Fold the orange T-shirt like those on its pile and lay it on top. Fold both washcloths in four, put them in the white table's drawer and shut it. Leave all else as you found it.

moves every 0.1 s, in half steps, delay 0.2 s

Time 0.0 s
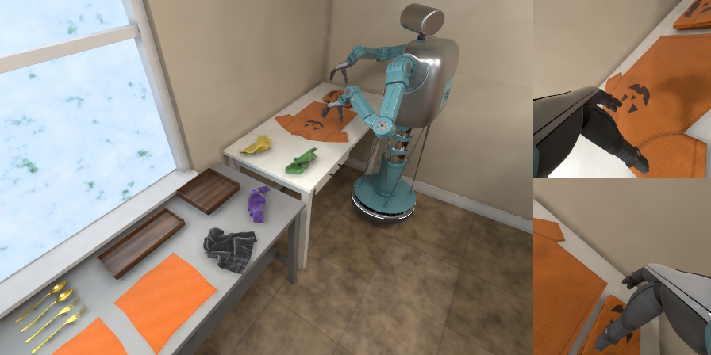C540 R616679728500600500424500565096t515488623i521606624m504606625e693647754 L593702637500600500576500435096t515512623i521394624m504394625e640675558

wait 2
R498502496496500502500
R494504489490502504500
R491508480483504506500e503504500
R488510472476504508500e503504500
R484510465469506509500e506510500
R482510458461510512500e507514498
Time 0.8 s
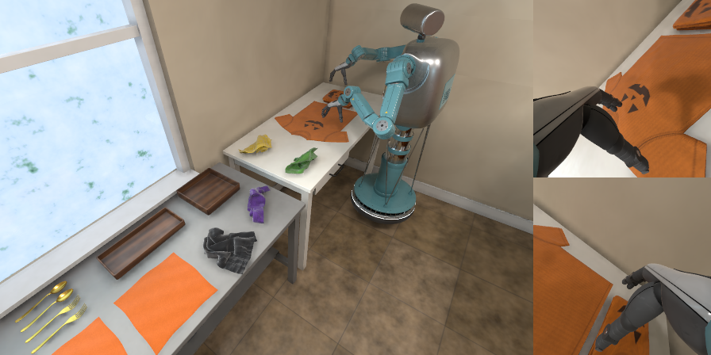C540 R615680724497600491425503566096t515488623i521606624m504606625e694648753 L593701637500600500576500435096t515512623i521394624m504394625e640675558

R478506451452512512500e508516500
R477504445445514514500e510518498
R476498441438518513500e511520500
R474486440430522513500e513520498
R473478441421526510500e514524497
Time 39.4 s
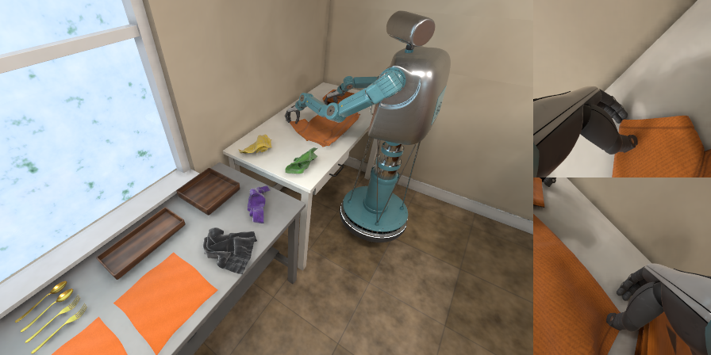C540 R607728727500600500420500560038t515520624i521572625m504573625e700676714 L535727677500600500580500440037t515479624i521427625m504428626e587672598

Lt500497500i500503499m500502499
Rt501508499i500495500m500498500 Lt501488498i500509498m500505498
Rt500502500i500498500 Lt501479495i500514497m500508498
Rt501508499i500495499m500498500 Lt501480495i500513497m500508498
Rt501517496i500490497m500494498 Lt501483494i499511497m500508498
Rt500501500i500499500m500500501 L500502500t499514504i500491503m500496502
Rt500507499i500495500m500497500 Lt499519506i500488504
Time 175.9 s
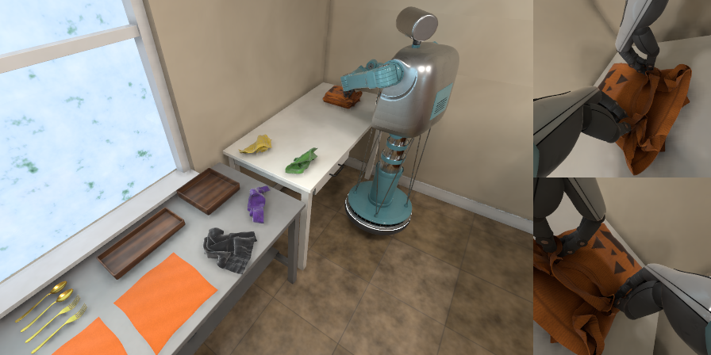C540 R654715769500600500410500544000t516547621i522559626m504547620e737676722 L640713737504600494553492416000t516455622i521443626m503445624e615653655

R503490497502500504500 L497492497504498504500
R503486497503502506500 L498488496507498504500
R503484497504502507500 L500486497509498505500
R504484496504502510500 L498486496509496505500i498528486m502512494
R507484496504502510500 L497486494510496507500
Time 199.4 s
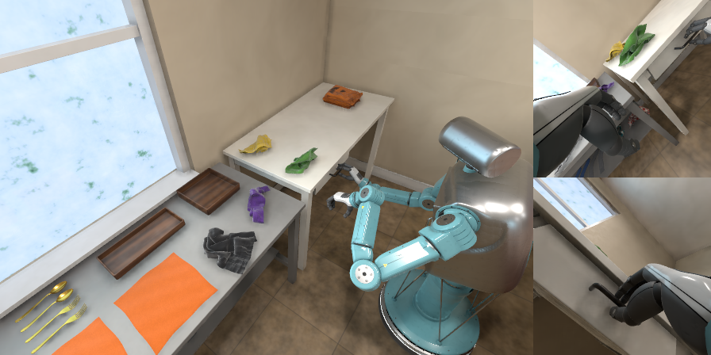C540 R595750567422522559482402513014t516534623i521562625m504564625e694743500 L571718461493599507570510429051t515486624i521421625m504420626e575704376

Rt504529486i499481492m500490496
Rt504529485i499484492m500491496
Rt502522490i499487494m500495498
Rt501513495i499492497m500499500
R503492497t501511496i500493498m500500501
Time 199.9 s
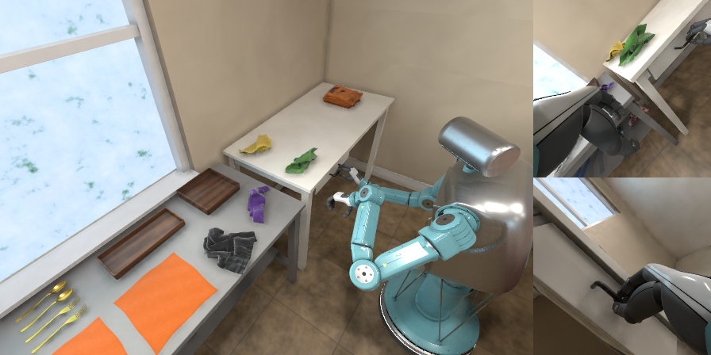C540 R595751568422523559482403513000t516542621i521554623m504556622e694743500 L571719461493599507570510429051t515486624i521421625m504420626e575704376

Rt503521490i500487495m500497499
hold
Rt503527486i499483491m501493497
Rt504530484i498481490m501492497
Rt504531484i499480490
Ri500480490m500493497
Rt504530483i499480489
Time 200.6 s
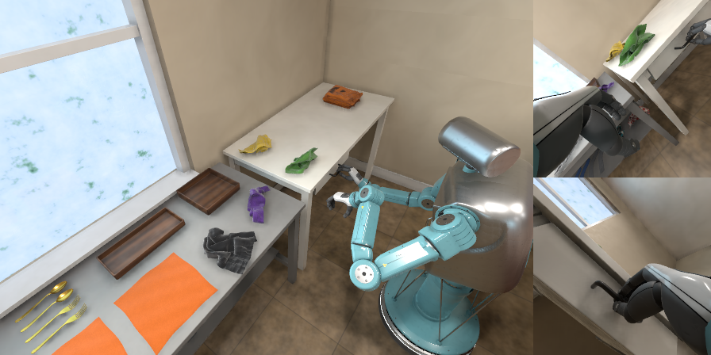C540 R595751568422523559482403513000t516543621i520552623m505553622e694743500 L571719461493599507570510429051t515486624i521421625m504420626e575704376

Ri500479489m500494497
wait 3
R507490496 L501500499
R510490493
R514490491
R517490488
R518490487
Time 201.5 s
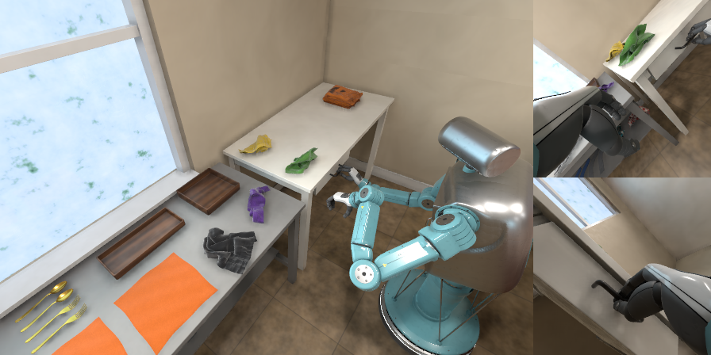C540 R595751567422523559482403513000t515544622i520551623m505551622e694743500 L571719461493599507570510429051t515486624i521421625m504420626e575704376

R519490485
R519490485
R519490485
R519490485
R522490485
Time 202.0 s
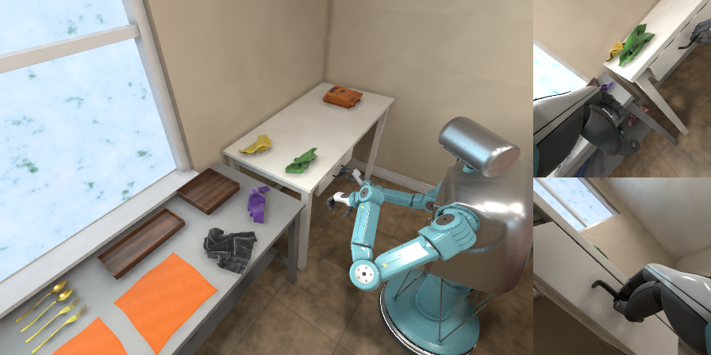C540 R599751565422523559482403513000t515544622i520551623m505551622e698744497 L571719461493599507570510429051t515486624i521421625m504420626e575704376

R524490484
R525490482
R526490481
R528490480
R529490478
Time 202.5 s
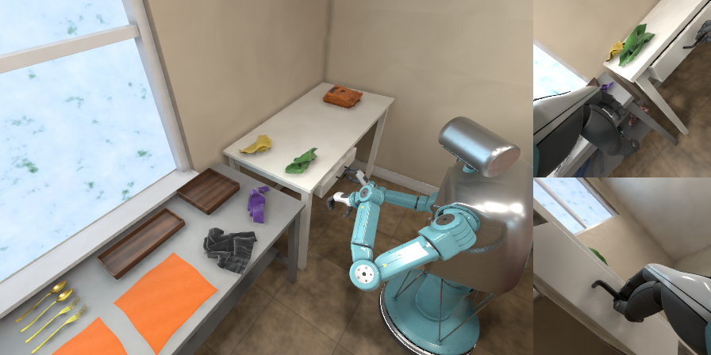C540 R603751561422523559482403513000t515544622i520551623m505551622e703746493 L571719461493599507570510429051t515486624i521421625m504420626e575704376

R529490478
R532490478
R533490477
R535490475
R535490475
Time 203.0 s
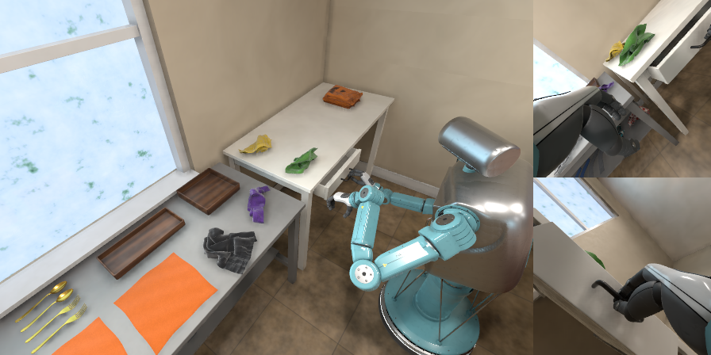C540 R609751557422523559481403514000t515544622i520551623m505551622e709746488 L571719461493599507570510429051t515486624i521421625m504420626e575704376

R535490475t505530483i499478488m500495498
R533490477
R533490477
R533490477
R533490477
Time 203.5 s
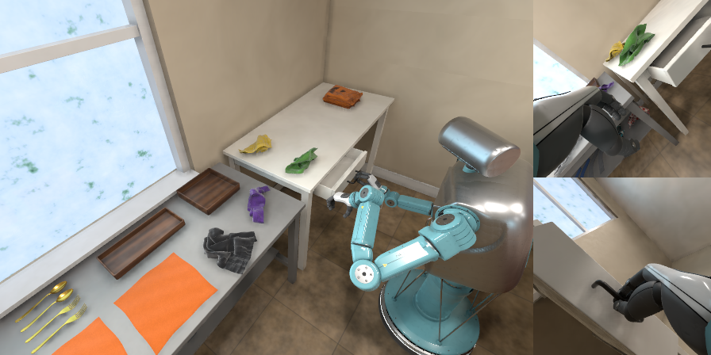C540 R617751551422523559482403514000t515544622i521551623m504551622e717746483 L571719461493599507570510429051t515486624i521421625m504420626e575704376

R531490477
R531490477
R529490478
R528490480
R525490482
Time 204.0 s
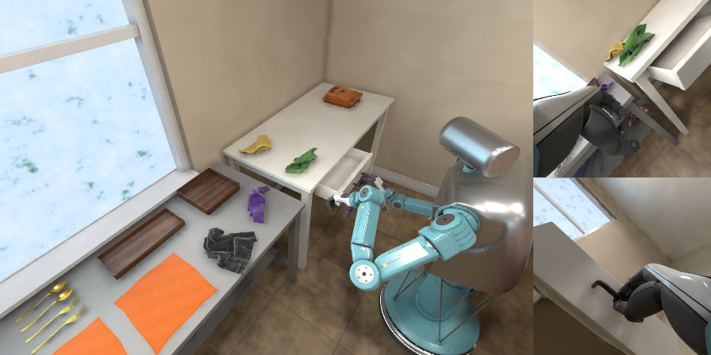C540 R624751546422523559482403514000t515544622i521551623m504550622e723745478 L571719461493599507570510429051t515486624i521421625m504420626e575704376

R524490484
R521490484
R521490484
R521490484
R521490484
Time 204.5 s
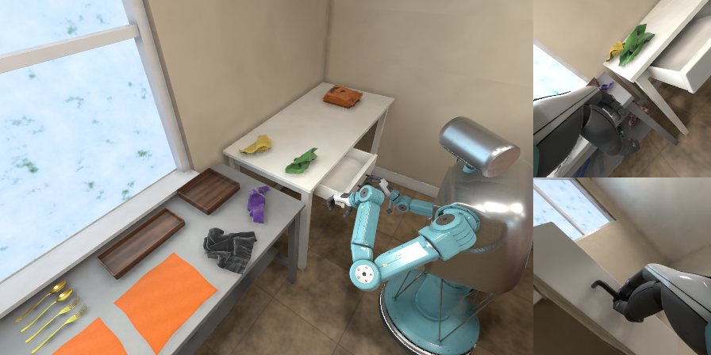C540 R629751542422523559482403514000t515544622i521551623m504550622e728743474 L571719461493599507570510429051t515486624i521421625m504420626e575704376

R519490485
R519490485
R517490488
R515490490
R512490490
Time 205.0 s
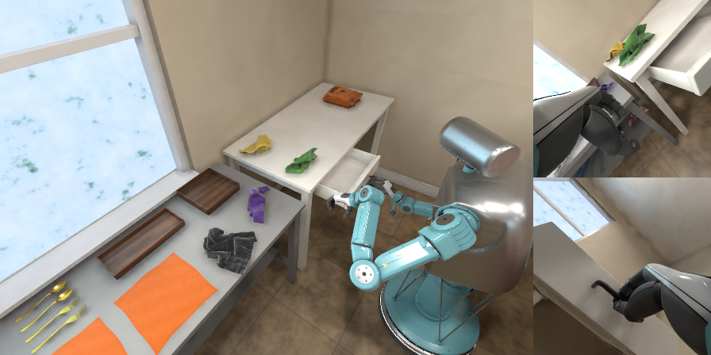C540 R633751539422523559482403514000t515543622i521551623m504550622e732742472 L571719461493599507570510429051t515486624i521421625m504420626e575704376

R510490493
hold
hold
R507490496
R508490494
R511490491
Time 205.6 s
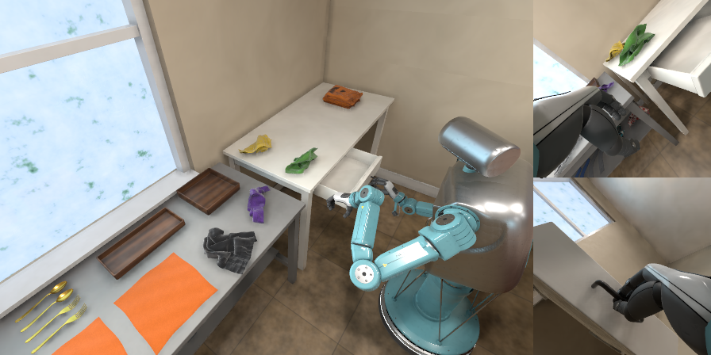C540 R634751538422523559482403514000t515543622i521551623m504550622e733741471 L571719461493599507570510429051t515486624i521421625m504420626e575704376

R514492491
R517492488
R518492487
R519492485
R519494485e523492497
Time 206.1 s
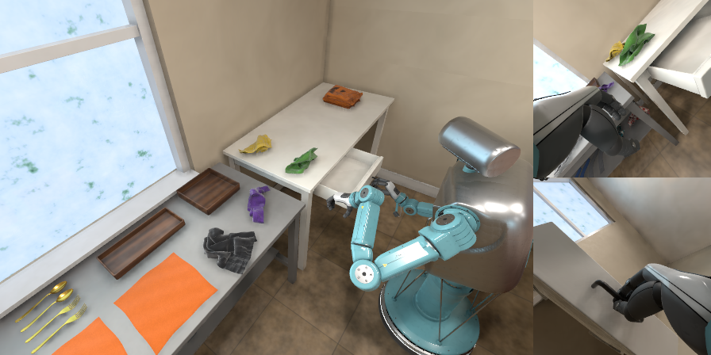C540 R636751537422523559482403513000t515544622i521551623m504550622e735741470 L571719461493599507570510429051t515486624i521421625m504420626e575704376

R521494484e527492501
R521494484e527490501
R524496484e525488499
R524496484e524488498
R521496484e524490498
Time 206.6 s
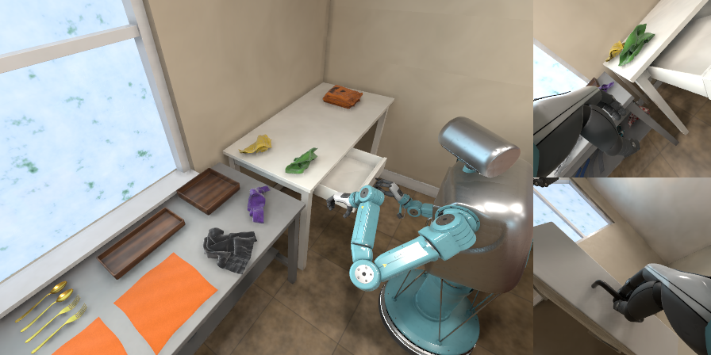C540 R640751534422523559482403513000t515544622i521551623m504550622e739739469 L571719461493599507570510429051t515486624i521421625m504420626e575704376

R519496485i498477487m500495497e524490501
R519498485e523490502
R519498485e523490502
R517498488e520492502
R515498490e518492504
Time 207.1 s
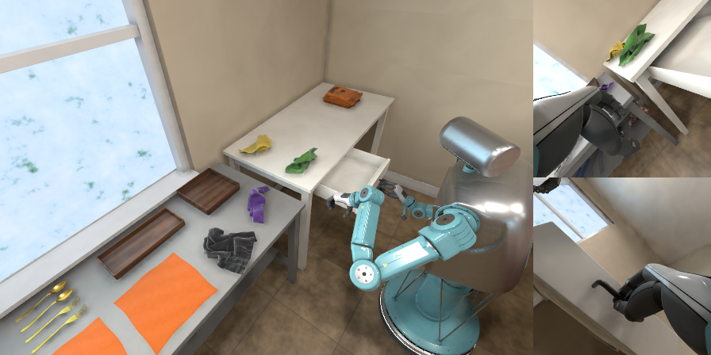C540 R644751530422522559482403513000t515544621i521551623m504550622e744737470 L571719461493599507570510429051t515486624i521421625m504420626e575704376

Re516494507
R510498493
Rt506529484i498475486
hold
hold
